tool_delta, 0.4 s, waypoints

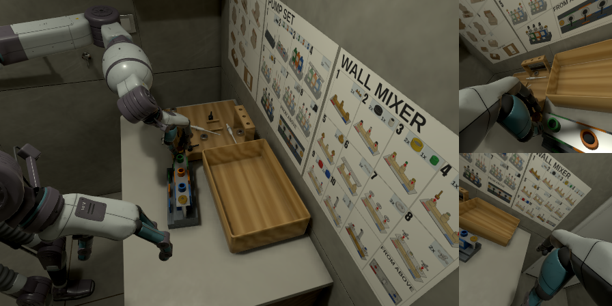R -183 501 263, 0 100 0, 99 0 11, 119, tips 21 -14 152, 30 130 154, 6 130 154. L -163 685 746, -1 100 -3, -58 -4 -82, 22, tips 22 -37 153, 34 -80 155, 9 -80 154. Camera 1711, 2 69 72, 100 -2 0

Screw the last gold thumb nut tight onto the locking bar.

R500500499500500500500t500500500i500500500m500500500 L500499499503498477482t500491498i499505499m499504499
